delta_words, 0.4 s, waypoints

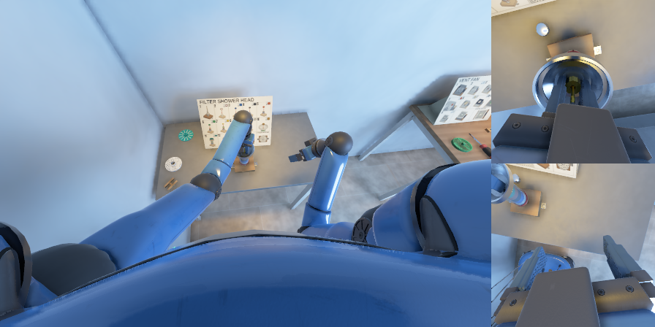R 245 630 395, -20 90 39, 89 0 45, 94. L -9 737 488, 0 100 0, 95 0 -30, 25. Base. Camera 905, 0 88 48, 100 0 0

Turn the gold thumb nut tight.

R right 0 L right 0 cw 50 close 10 B500500500
